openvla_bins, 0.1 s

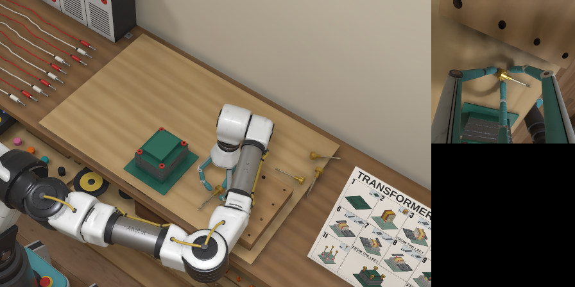R 9 132 1791, -12 64 76, -67 51 -54, 34, tips 0 -23 199, 20 12 200, -21 12 199. Base. Camera 2343, 6 -59 -80

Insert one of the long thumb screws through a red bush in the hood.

128 128 128 128 128 128 18 128 130 128 126 127 128 130 127 128 128 128 128
